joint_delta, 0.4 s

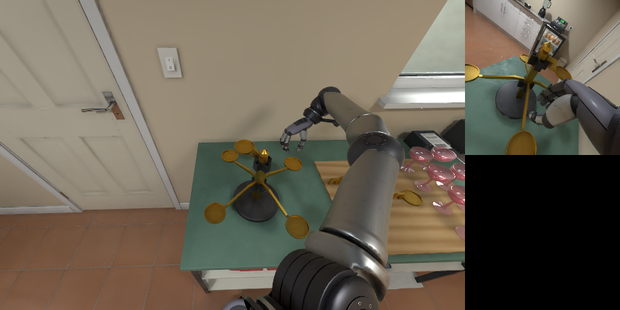R joints 132 75 26 45 -30 -100 -88, 364 -506 234, -25 18 -95, 55 84 2, 23, tips 12 22 104, 18 57 105, 3 57 105, -10 58 102. Torso joints 802. Base. Head -37 46. Camera 115 -51 696, 56 -41 -72, -60 -80 0

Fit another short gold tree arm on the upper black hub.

R524661492453445603558501t500500500i499500500m500500500r500500500 B500500500
